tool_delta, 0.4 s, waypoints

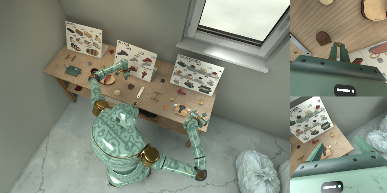R 399 1260 536, 57 58 59, 72 -1 -69, 99. L -198 1505 1034, -1 100 -2, -42 1 91, 11. Base. Camera 1589, -1 88 48, 100 1 0

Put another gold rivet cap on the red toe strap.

R500500500 L558635503499500443489
